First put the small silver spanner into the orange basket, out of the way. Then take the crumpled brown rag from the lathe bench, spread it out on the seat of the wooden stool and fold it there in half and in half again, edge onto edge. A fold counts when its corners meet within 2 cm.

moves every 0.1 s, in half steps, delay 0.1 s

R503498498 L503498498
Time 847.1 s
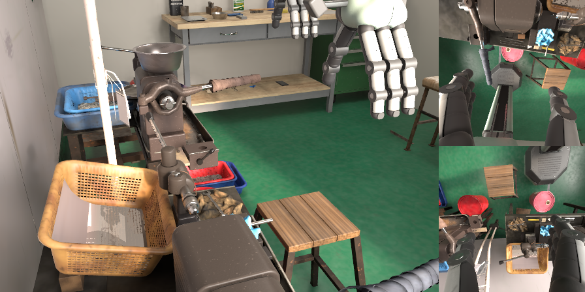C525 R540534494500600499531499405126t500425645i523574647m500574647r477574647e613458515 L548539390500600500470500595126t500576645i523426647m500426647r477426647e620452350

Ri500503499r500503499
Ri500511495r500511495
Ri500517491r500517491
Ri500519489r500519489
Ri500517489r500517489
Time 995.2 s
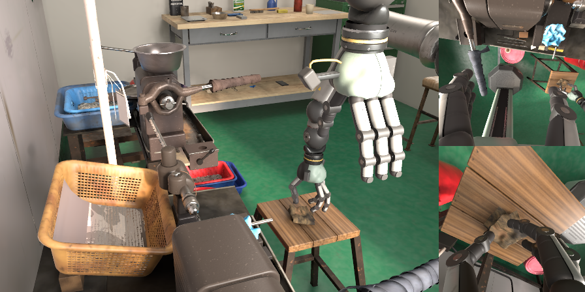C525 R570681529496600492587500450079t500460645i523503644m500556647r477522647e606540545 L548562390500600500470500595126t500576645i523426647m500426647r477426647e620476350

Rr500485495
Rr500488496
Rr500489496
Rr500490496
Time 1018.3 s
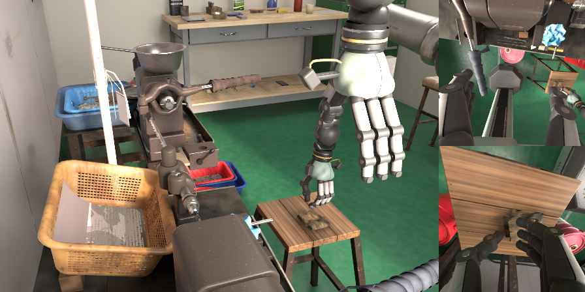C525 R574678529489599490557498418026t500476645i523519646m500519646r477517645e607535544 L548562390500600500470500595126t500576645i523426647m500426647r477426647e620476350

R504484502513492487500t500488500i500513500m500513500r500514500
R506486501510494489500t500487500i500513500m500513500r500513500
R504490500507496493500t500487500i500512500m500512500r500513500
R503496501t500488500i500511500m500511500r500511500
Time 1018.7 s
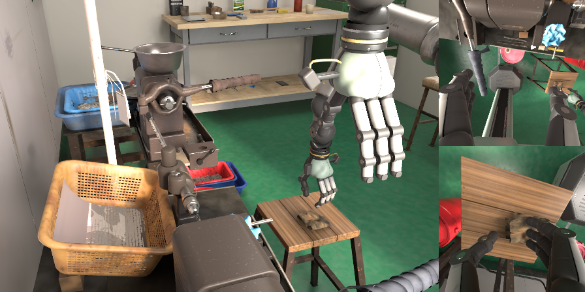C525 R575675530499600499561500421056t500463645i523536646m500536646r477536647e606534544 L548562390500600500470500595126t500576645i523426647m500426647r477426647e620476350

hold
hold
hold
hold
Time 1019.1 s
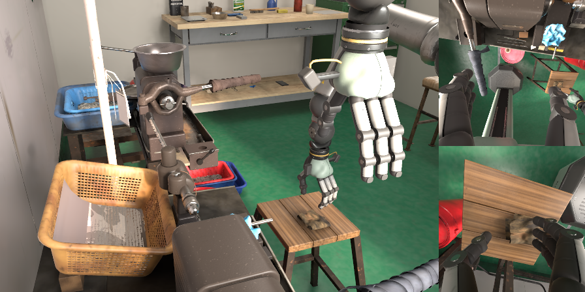C525 R575675530500600500562500421074t500453645i523545646m500545646r477545646e606535544 L548562390500600500470500595126t500576645i523426647m500426647r477426647e620476350

hold
Rt500512500i500487500m500511500r500511500
Ri500491502
Rt500511500i500488501m500516498r500516498
Ri500489500m500516497r500516497
Ri500487499m500513497r500514497
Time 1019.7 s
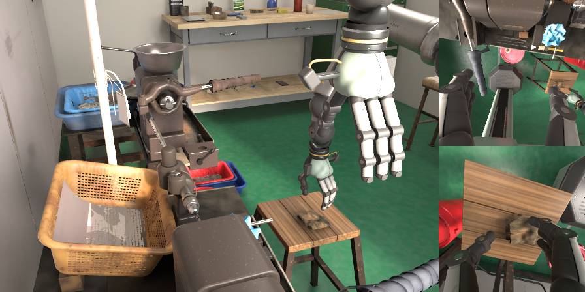C525 R575675530500600500562500421077t500463645i523534648m500558646r477558646e606535544 L548562390500600500470500595126t500576645i523426647m500426647r477426647e620476350

Ri500488499m500510498r500510498
Ri500489499m500507499r500507499
Ri500489499m500505500r500506500
Ri500489499m500505500r500505500
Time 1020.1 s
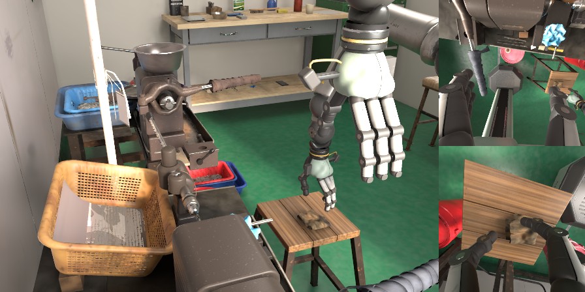C525 R575675530500600500562500421088t500465645i523521647m500571644r477571644e606535544 L548562390500600500470500595126t500576645i523426647m500426647r477426647e620476350

Ri500489498m500505499r500505499
Ri500489498m500506499r500506499
Ri500490497m500506498r500506498
Rm500505499r500506498
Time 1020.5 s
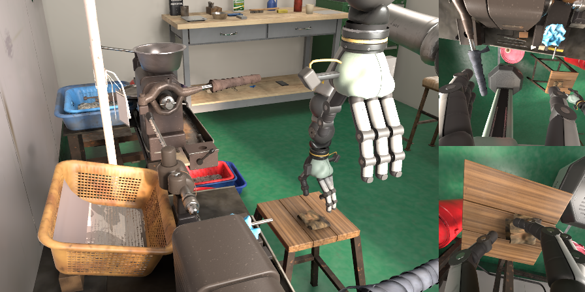C525 R575675530500600500562500421094t500465645i523508645m500577643r477578643e606535544 L548562390500600500470500595126t500576645i523426647m500426647r477426647e620476350

R502500499498496501500m500505499r500506498
R502504496495492503500m500505499r500505498
R504510495490488504500m500505498r500505498
R504514495489482505500m500506497r500505498
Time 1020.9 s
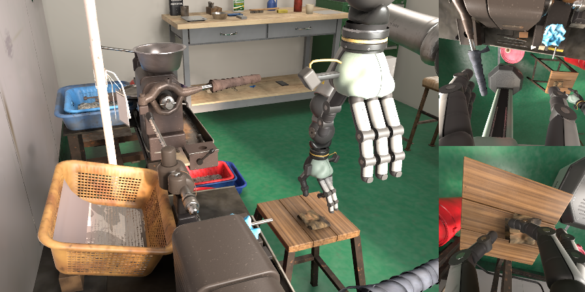C525 R575676530499600497565499424101t500465645i523503643m500584641r477585641e606535544 L548562390500600500470500595126t500576645i523426647m500426647r477426647e620476350

R505516492487478509500m500506497
R505518490485474510500m500505497r500504498
R506516491485476507500m500504498r500504498
R503514493487480506500
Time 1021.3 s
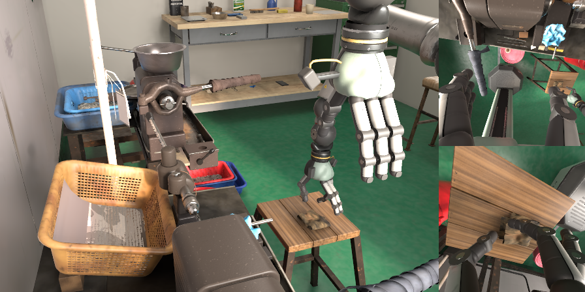C525 R575680528495599486577495437107t500465645i523503643m500590638r477590638e606537544 L548562390500600500470500595126t500576645i523426647m500426647r477426647e620476350

R502510496492486505500m500502499
R502504496495492503500
R502500496497496502500
hold
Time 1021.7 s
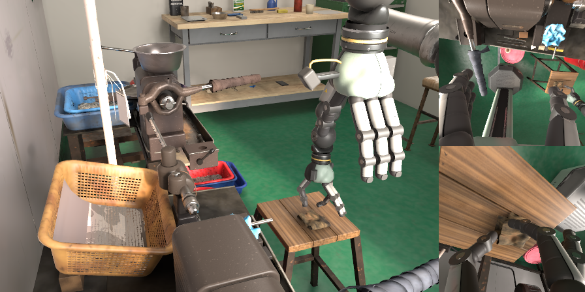C525 R575682527494598480583494445109t500465645i523503643m500592637r477593637e606539545 L548562390500600500470500595126t500576645i523426647m500426647r477426647e620476350

hold
R503510498501498502500
R505522497502496503500
R505526497502496503500
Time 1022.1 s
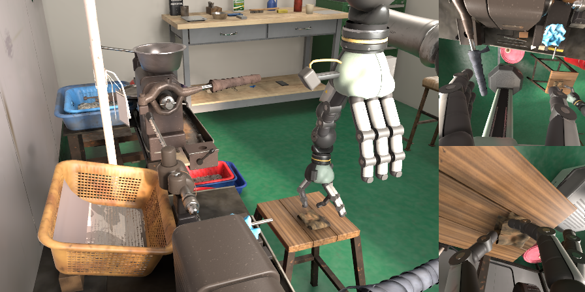C525 R576684527493598480584495446109t500465645i523503643m500592637r477593637e605541545 L548562390500600500470500595126t500576645i523426647m500426647r477426647e620476350

R502522499502496503500
R502516496
R502510499
R500508500
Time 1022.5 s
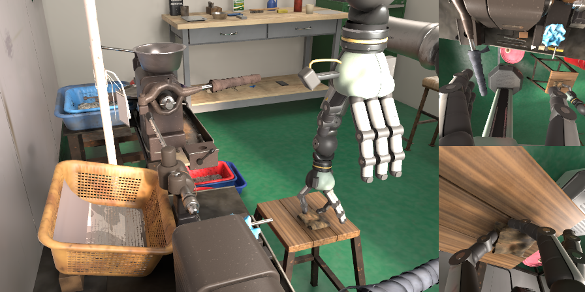C525 R576689526492598480585497448109t500465645i523503643m500592637r477593637e605545545 L548562390500600500470500595126t500576645i523426647m500426647r477426647e620476350

R502508499
hold
R503506498
Ri500500501
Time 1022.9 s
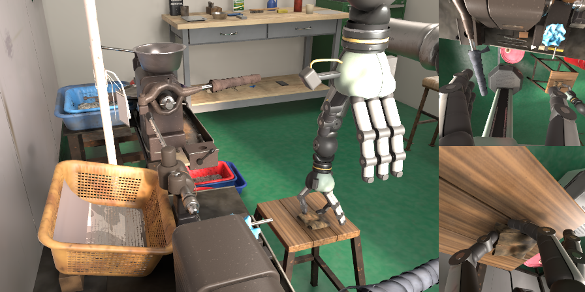C525 R576690527491598481585498448109t500466645i523502642m500592637r477593637e605545545 L549562390500600500470500595126t500576645i523426647m500426647r477426647e620476350

hold
Rt500500501i500500502
R502504499497498499500i500501502
R503504501494498502500i500502502
R503504501489500505500i500503502
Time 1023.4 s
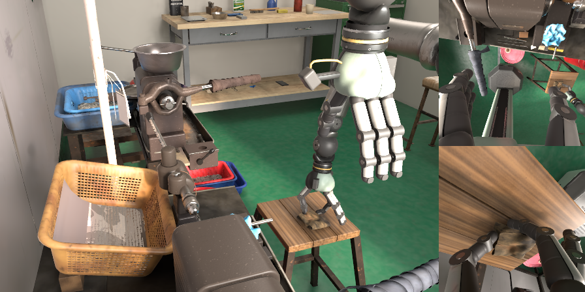C525 R576689527490597480586498448109t500466645i523502643m500592637r477593637e605545545 L549562390500600500470500595126t500576645i523426647m500426647r477426647e620476350

R503504501487500506500
R502504499489500505500
R500504500492500503500t500500499i500502501
Ri500504502
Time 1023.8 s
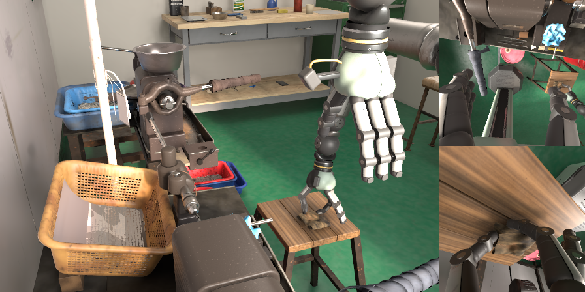C525 R576689527488596473585496448109t500466645i523501642m500592637r477593637e605545545 L549562390500600500470500595126t500576645i523426647m500426647r477426647e620476350

Ri500505503
Ri500506504
Ri500507504
Rt500510500
Rt500515501
Rt500515501i500506504
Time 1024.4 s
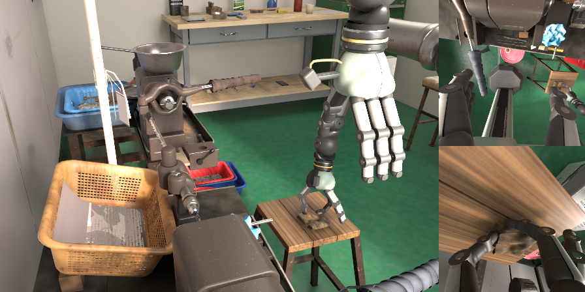C525 R576689527488595473586496448106t500469645i523502642m500592637r477593637e605545545 L548562390500600500470500595126t500576645i523426647m500426647r477426647e620476350

Rt500512500i500505504
Rt500510499i500504504
Rt500510499
Rt500504499i500504503
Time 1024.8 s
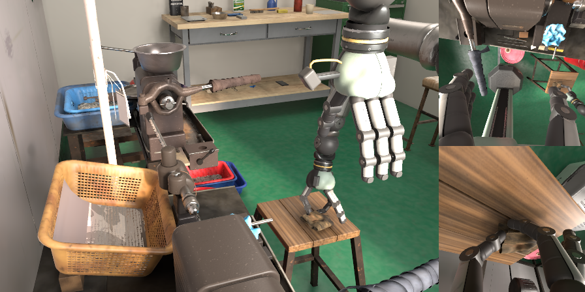C525 R576689527488595473586496448093t500482645i523502642m500592637r477593637e605545545 L549562390500600500470500595126t500576645i523426647m500426647r477426647e620476350

Rt500501500i500504504
Rt500498500i500505504
Ri500506504
Ri500507504
Ri500508504
R501506497i500509504
Ri500510505
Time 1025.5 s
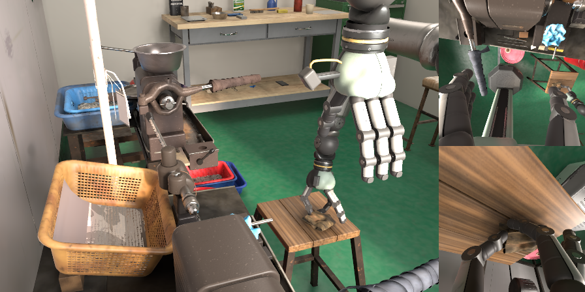C525 R576689527488595473586496448090t500484645i523502643m500592637r477593637e605545545 L548562390500600500470500595126t500576645i523426647m500426647r477426647e620476350

R501506497499500503500i500510505
R502506496502502506500
R504506495504502510500i500509505
R504504495502502511500i500507504
R502504496501502509500
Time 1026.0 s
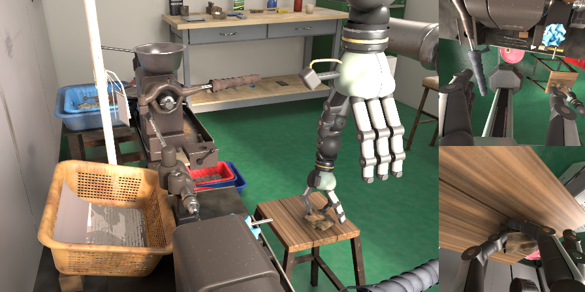C525 R576689527483596476585502448090t500484645i523503643m500592637r477593637e605545545 L549562390500600500470500595126t500576645i523426647m500426647r477426647e620476350

R502504496502500506500i500506504
Ri500505504
Ri500504503
Ri500503503
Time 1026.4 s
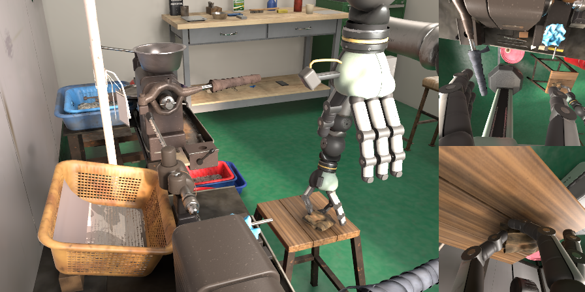C525 R577689527480595477585505447090t500484645i523502643m500592637r477593637e605544545 L549562390500600500470500595126t500576645i523426647m500426647r477426647e620476350

hold
Rt500490500
Rt500488500
Ri500505503
hold
Ri500506504
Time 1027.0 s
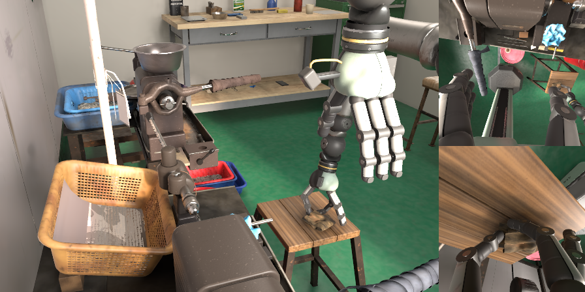C525 R577689527480595477585505447100t500474645i523502643m500592637r477593637e605544545 L549561390500600500470500595126t500576645i523426647m500426647r477426647e620476350

Ri500507504
hold
Ri500508504
hold
Ri500509503
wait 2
Ri500507504
R502504496i500505504
R502504496501498497500i500502503
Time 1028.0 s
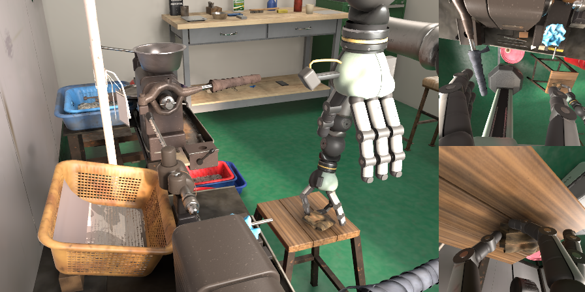C525 R576689527480595477585505447102t500472645i523504642m500592637r477593637e605545545 L548562390500600500470500595126t500576645i523426647m500426647r477426647e620476350

R501506494501496494500i500500503
R500506496504492491500
R496508498505490490500
R496508498504490491500i500504503
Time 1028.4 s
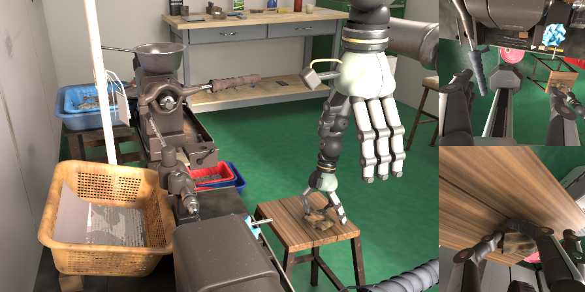C525 R577689527485597479587502450102t500472645i523501643m500592637r477593637e605545545 L549561390500600500470500595126t500576645i523426647m500426647r477426647e620476350

R496508498501494494500i500506503
R497508499501496497500i500507503
Ri500508504
R499506498498500501500i500508504
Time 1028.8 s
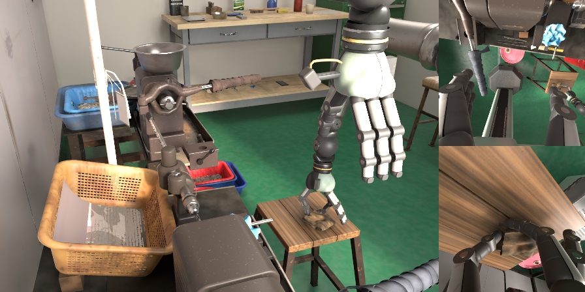C525 R576690526492598481589498455102t500473645i523502643m500592637r477593637e604545545 L549562390500600500470500595126t500576645i523426647m500426647r477426647e620476350

Rt500498501
hold
R501508497500500500500i500505504
R501508497502500499500t500498501i500504503
R501508497502500499500i500502503
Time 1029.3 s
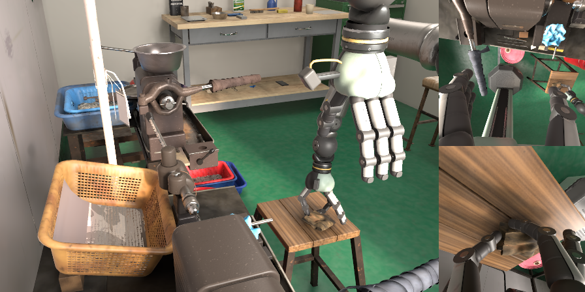C525 R576690527492598481589499454102t500473645i523503643m500592637r477593637e604545545 L549562390500600500470500595126t500576645i523426647m500426647r477426647e620476350

hold
Rt500497501i500501502
Ri500500502
Rt500509500i500499500
Rt500513501i500500499
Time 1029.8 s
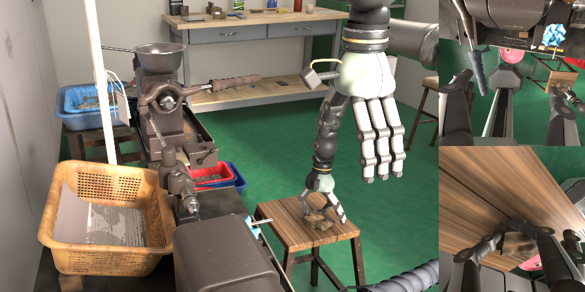C525 R576690526493598483589499454102t500472645i523502643m500592637r477593637e604545545 L549561390500600500470500595126t500576645i523426647m500426647r477426647e620476350

hold
R507508496
hold
Ri500500501
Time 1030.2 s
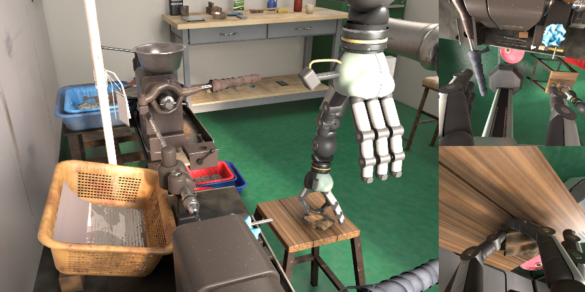C525 R575689527491598483589501454093t500481646i523502642m500592637r477593637e604545545 L548562390500600500470500595126t500576645i523426647m500426647r477426647e620476350

hold
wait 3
R510498494
R510484494
R502464499t500504500
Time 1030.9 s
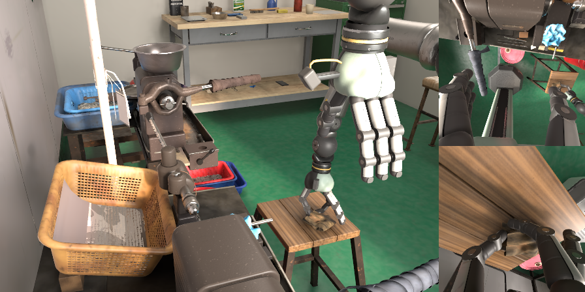C525 R576689526492598482589499454091t500484646i523502643m500592637r477593637e605544545 L548562390500600500470500595126t500576645i523426647m500426647r477426647e620476350

R502452499
R502458499
R502470499t500501500
R500484500
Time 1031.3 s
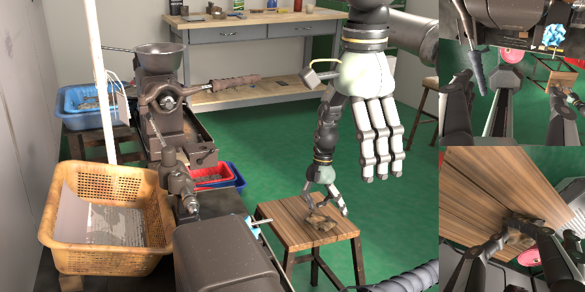C525 R576681526492598482589499454088t500487646i523502643m500592637r477593637e606537544 L549561390500600500470500595126t500576645i523426647m500426647r477426647e620476350

hold
hold
hold
R498498501
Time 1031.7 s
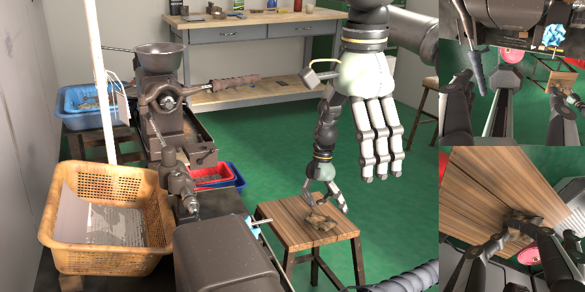C525 R576679526493598482589498454088t500487646i523502643m500592637r477593637e606536544 L548562390500600500470500595126t500576645i523426647m500426647r477426647e620476350

R495498503
hold
hold
hold
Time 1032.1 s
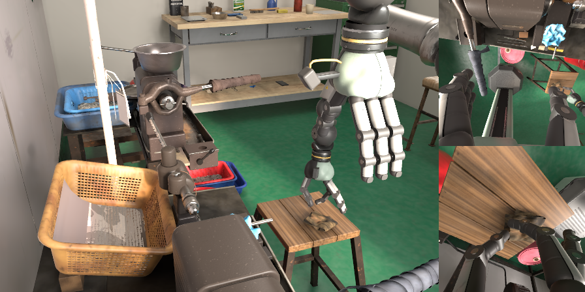C525 R575679527493598482589498454088t500487646i523502643m500592637r477593637e606536544 L548562390500600500470500595126t500576645i523426647m500426647r477426647e620476350

R502494499503502498500t500471499i500540503m500452510r500452510
R503492501508506497500t500470500i500541504m500454510r500454510
R502488503511510495500t500465499i500536503m500465506r500465506
R503484505515512493500t500477498i500523499m500491499
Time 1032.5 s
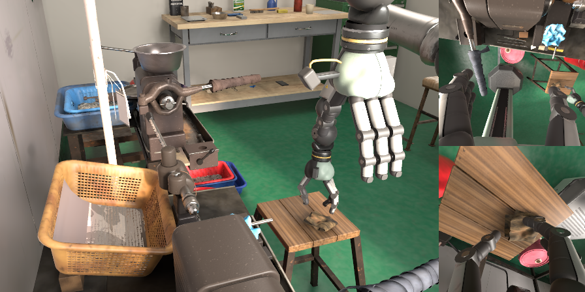C525 R575678528494599487587499451071t500462647i523538648m500551647r477551647e606535544 L548562390500600500470500595126t500576645i523426647m500426647r477426647e620476350

R504484507516514492500
R504484507516514492500m500501500
R503488505511510495500
R501492502507506496500
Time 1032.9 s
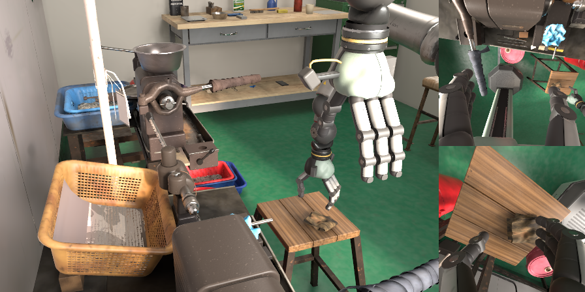C525 R575675529499600498582500443084t500449645i523550646m500551647r477550647e606534544 L548562390500600500470500595126t500576645i523426647m500426647r477426647e620476350

hold
R502498499
hold
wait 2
R507504496t500506500i500496500m500497500r500498500
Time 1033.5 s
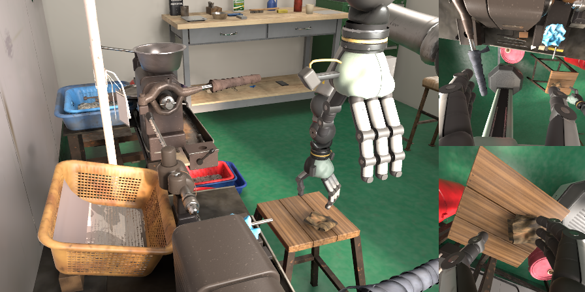C525 R576675530500600500581500442085t500448645i523550646m500551647r477550647e606534544 L548562390500600500470500595126t500576645i523426647m500426647r477426647e620476350

R509508492t500509500i500493500m500493500r500494500
R510510489499498498500t500512500i500489500m500490500r500491500
R511510491498498497500i500488500m500489500r500489500
R511510491t500506500i500494500m500489500r500489500
